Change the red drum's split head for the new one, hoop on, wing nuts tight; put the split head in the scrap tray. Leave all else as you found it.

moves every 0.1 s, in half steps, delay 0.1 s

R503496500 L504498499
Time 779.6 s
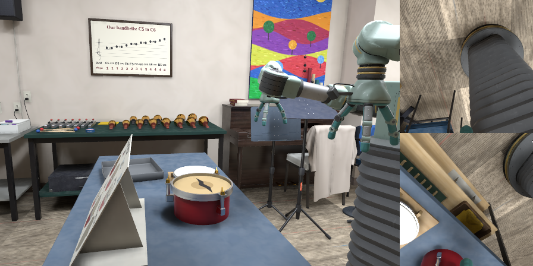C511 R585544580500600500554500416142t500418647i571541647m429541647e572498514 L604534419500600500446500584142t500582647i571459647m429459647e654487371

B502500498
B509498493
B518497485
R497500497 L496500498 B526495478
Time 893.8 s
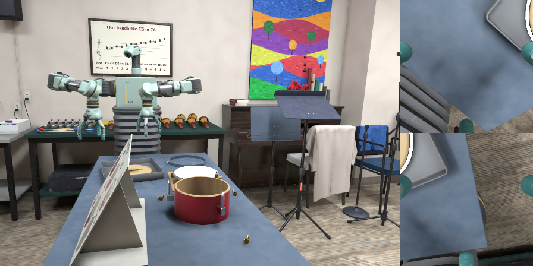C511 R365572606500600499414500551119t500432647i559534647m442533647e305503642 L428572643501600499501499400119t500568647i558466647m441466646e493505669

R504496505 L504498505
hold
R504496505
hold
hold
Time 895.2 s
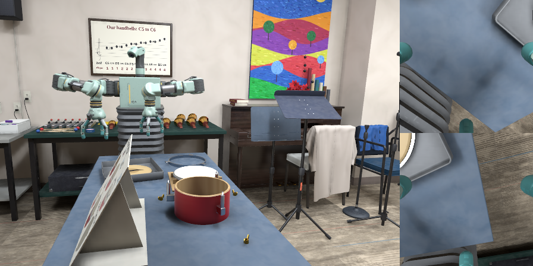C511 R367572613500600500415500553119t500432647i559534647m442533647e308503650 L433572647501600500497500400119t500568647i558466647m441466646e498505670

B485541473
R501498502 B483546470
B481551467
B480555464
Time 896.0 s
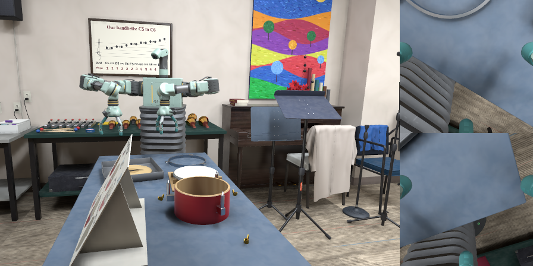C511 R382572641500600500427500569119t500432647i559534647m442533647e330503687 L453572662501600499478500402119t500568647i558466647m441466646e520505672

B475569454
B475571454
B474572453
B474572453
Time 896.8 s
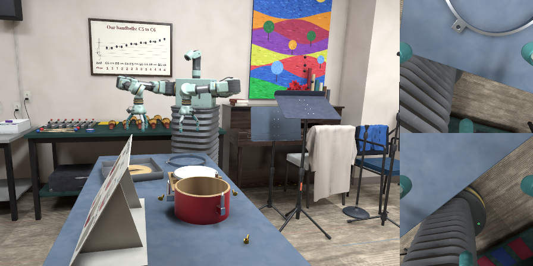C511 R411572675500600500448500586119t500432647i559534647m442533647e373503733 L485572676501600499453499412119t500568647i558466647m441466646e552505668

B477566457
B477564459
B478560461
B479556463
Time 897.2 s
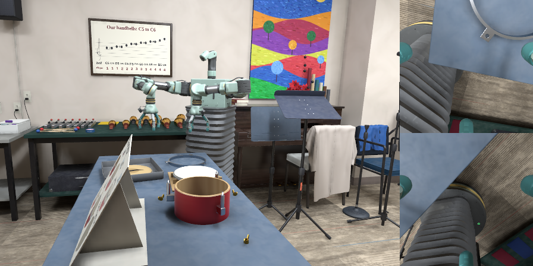C511 R427572687500600500459500591119t500432647i559534647m442533647e397503750 L501572679501600499442500418119t500568647i558466647m441466646e566505663

B481552466
B482548469
B484544472
B486538475
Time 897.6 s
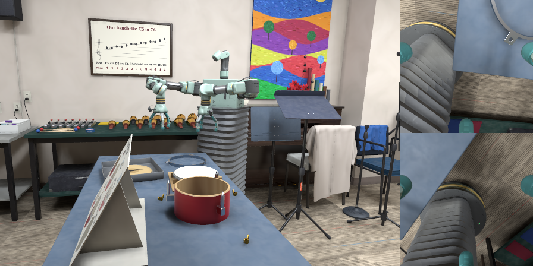C511 R441572696500600500468500595119t500432647i559534647m442533647e417503761 L513572681500600499435499424119t500568647i558466647m441466646e577505658

B488533478
B489527482
B491521486
B494515490
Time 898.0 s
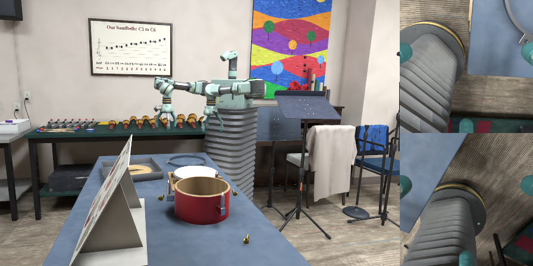C511 R450572700500600500474500597119t500432647i559534647m442533647e431503767 L521572681500600499430500428119t500568647i558466647m441466646e584505654

B497510493
hold
B501503498
B503507497
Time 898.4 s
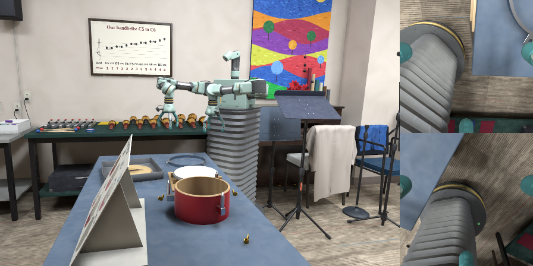C511 R452572701500600500476500597119t500432647i559534647m442533647e436503769 L523572681500600499429499430119t500568647i558466647m441466646e586505652

B505513493
B506518490
B508524487
B511529484
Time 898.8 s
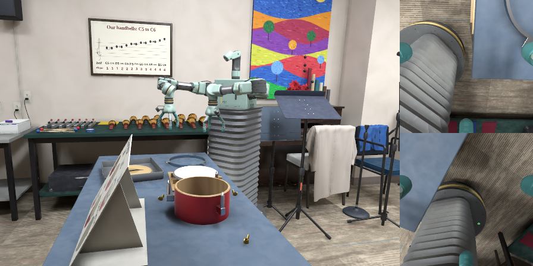C511 R454572699500600500478500598119t500432647i559534647m442533647e439503767 L524572677501600499427500431119t500568647i558466647m441466646e587505648

B513534481
B514538479
B516542477
B518546475
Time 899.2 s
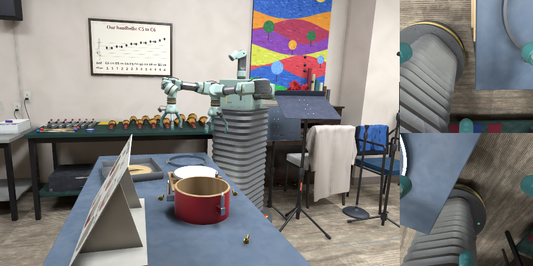C511 R458572693500600500483500599119t500432647i559534647m442533647e447503762 L527572667500600499424500435119t500568647i558466647m441466646e588505635

B520551472
B521555470
B522558468
B523561467
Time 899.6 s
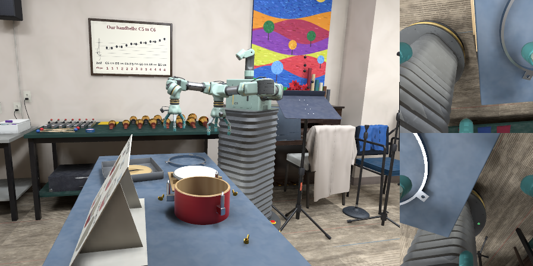C511 R464572683500600500492500600119t500432647i559534647m442533647e458503754 L531572652500600499419500442119t500568647i558466647m441466646e589505616

B525563465
B526566464
B527568462
B528570461
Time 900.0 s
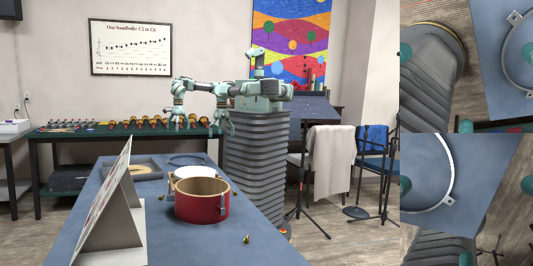C511 R470572670500600500502500600119t500432647i559534647m442533647e471503742 L533572632500600499413500451119t500568647i558466647m441466646e587505591

B528570461
B528571461
B528572460
B529573460
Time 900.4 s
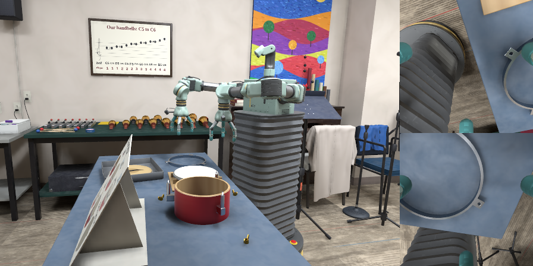C511 R476572656500600500513500599119t500432647i559534647m442533647e484503727 L534572610500600499408500461119t500568647i558466647m441466646e583505564

B529572460
B528571461
B527570461
B527569462
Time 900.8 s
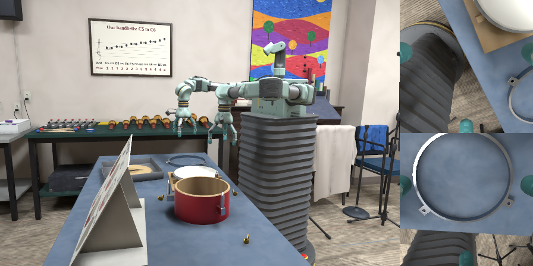C511 R480572640500600500525500597119t500432647i559534647m442533647e496503710 L532572588500600499404500472119t500568647i558466647m441466646e575505537

B527567463
B526564465
B524562466
B523559467
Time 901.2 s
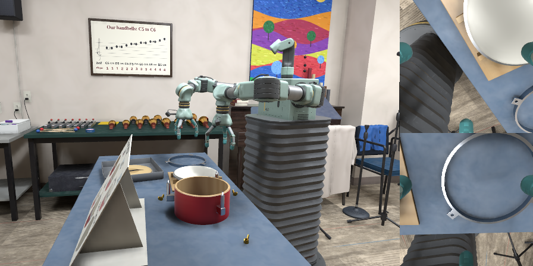C511 R481572625500600500535500594119t500432647i559534647m442533647e505503693 L528572568500600499402500482119t500568647i558466647m441466646e565505512

B522556469
B520553471
B518549473
B517545475
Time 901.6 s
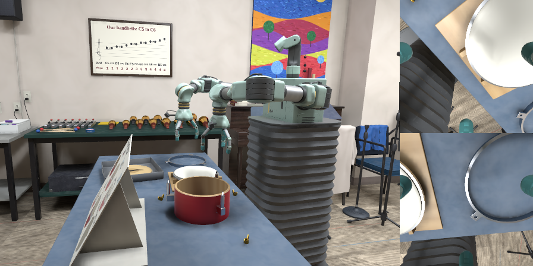C511 R481572613500600500543500590119t500432647i559534647m442533647e512503678 L523572552500600499400500491119t500568647i558466647m441466646e555505493

B516540478
B514536480
B511531483
B509526486
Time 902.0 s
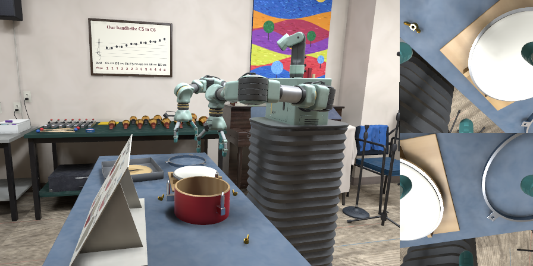C511 R481572605500600500549500587119t500432647i559534647m442533647e515503667 L519572541500600499400500497119t500568647i558466647m441466646e546505479

B508521489
B506516491
B504510494
B502505497
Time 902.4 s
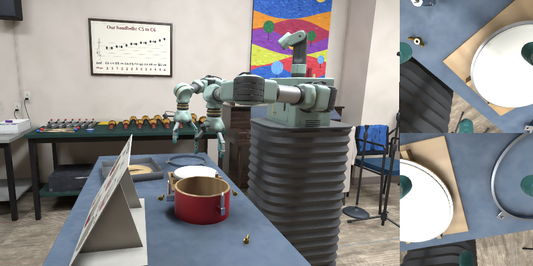C511 R481572600500600500551500586119t500432647i559534647m442533647e517503661 L516572536500600499400500501119t500568647i558466647m441466646e541505472

hold
hold
hold
hold
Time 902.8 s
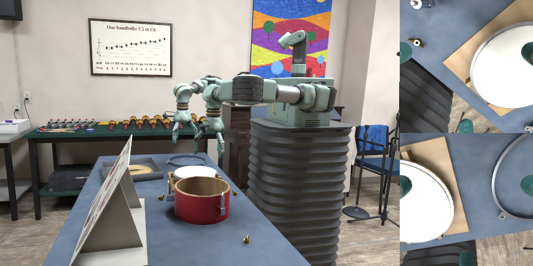C511 R481572601500600500552500586119t500432647i559534647m442533647e517503660 L516572536499600499400500501119t500568647i558466647m441466646e540505471

hold
R503518495 L505518496
R505540493 L509540495500498500500
R506568492500498500500 L512570492
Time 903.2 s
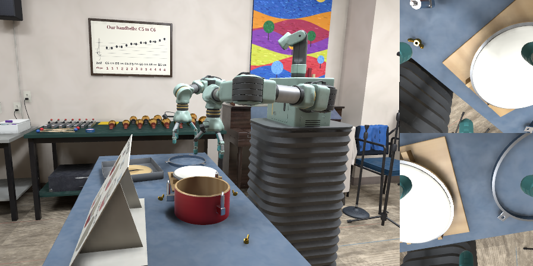C511 R481573600500600500552500586119t500432647i559534647m442533647e517503660 L516573536500600499400500501119t500568647i558466647m441466646e540505471

R506584489 L513586491500496500500
R507584486501498502500 L513586491
R505574488501498502500 L512574492501496502500
R505548490 L509546495
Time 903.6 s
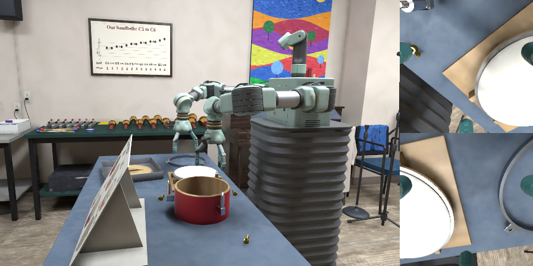C511 R481586599500600501551500586119t500432647i559534647m442533647e516510658 L518586534500600499400500499119t500568647i558466647m441466646e540513470

R505524496 L507524496
hold
hold
hold
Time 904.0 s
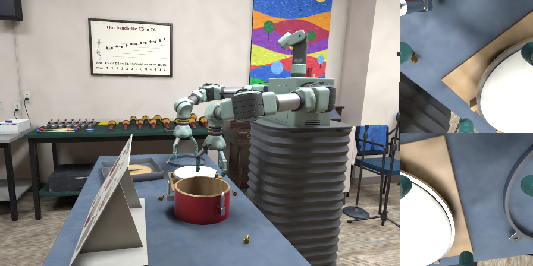C511 R481591598499600501550500586119t500432647i559534647m442533647e515514657 L518591534499600499400499498119t500568647i558466647m441466646e541518469

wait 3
L500496500
hold
hold
L502498499
hold
hold
R498516491500494500500 L505518503500496500500
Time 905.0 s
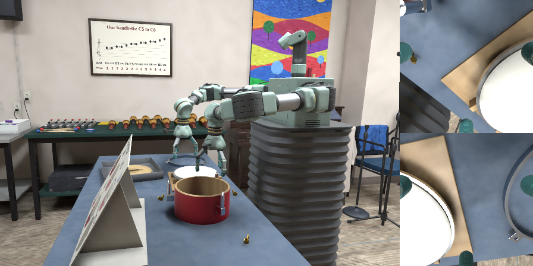C511 R481591598499600501550500586119t500432647i559534647m442533647e516514657 L518591534499600499400499498119t500568647i558466647m441466646e541518469

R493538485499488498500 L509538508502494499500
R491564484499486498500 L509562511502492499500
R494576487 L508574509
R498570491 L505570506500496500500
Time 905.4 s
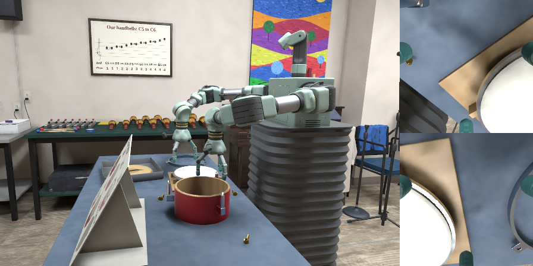C511 R480597596500600500546500589119t500432647i559534647m442533647e515517655 L519597535500600500400500495119t500568647i558466647m441466646e541521470

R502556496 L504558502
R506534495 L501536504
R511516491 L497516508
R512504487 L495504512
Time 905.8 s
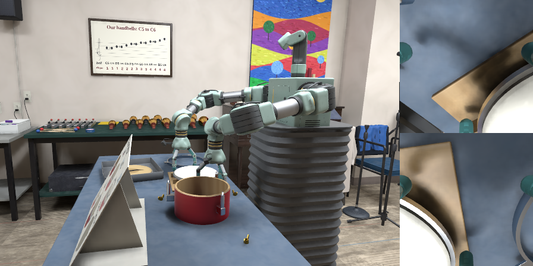C511 R480606595500600500545500589119t500432647i559534647m442533647e514523652 L519606536500600500400500494119t500568647i558466647m441466646e541528472

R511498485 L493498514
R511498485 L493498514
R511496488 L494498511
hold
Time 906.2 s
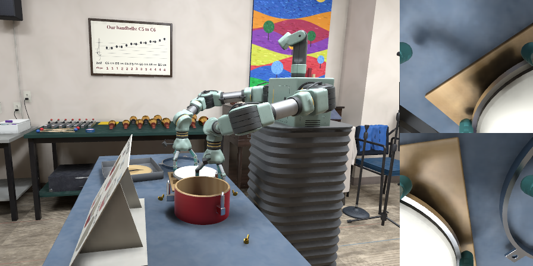C511 R481607593500600500545500589119t500433647i559534647m442534647e514524651 L518607538500600499400500494119t500568647i558466647m441466646e540529474

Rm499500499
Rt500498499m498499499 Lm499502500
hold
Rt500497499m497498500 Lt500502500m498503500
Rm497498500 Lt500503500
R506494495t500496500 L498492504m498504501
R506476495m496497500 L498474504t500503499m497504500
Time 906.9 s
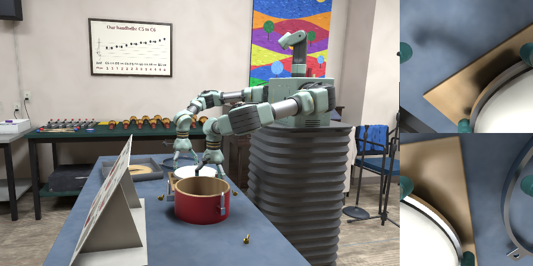C511 R481606593500600500546500589118t500434647i559534647m443535647e514524651 L517607538500600499400500493118t500567647i558466647m442464646e540529474

R506450492 L500448503m497504500
R508406485t500496499 L499406496t500503499
R510372472 L500372482501504502500m497504500
R515352450499500498500m496497499 L500352455501506502500m496504500
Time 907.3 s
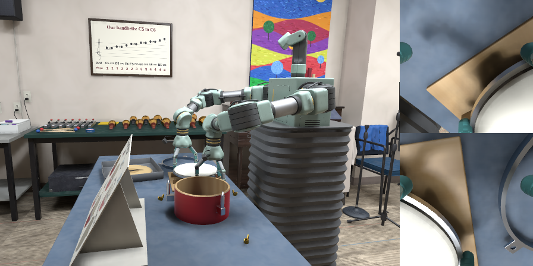C511 R481601593500600500546500589119t500433647i559534647m442535647e514520652 L517601538501600499400500493119t500567647i558466647m442465647e539525473

R521350423499502498500t500496499m495497499 L501350428501508502500
R527366394499506498500 L503366397501510502500
R530386370500508500500t500496499 L503386373501512502500t500503499
R534412354500508500500 L503410351502512499500m496504499
